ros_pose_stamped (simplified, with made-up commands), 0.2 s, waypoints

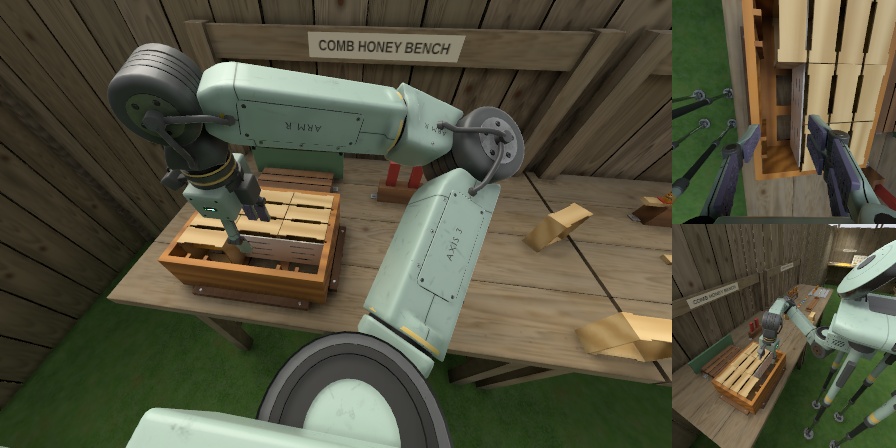R 480 208 194, 15 0 -99, 99 0 15, 59. Base. Head 8 49. Camera 233 11 518, 65 9 -75, 14 -99 0
pose: {position: {x: 0.4796, y: 0.2082, z: 0.1935}, orientation: {x: 0.704, y: 0.706, z: 0.054, w: 0.051}}
gripper: {position: 0.0593}
base: {forward: 0.0000, left: 0.0000, turn_left: 0.000}
head: {pan: 0.142, tilt: 0.850}

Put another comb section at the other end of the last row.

pose: {position: {x: 0.4758, y: 0.1501, z: 0.1925}, orientation: {x: 0.704, y: 0.707, z: 0.045, w: 0.049}}
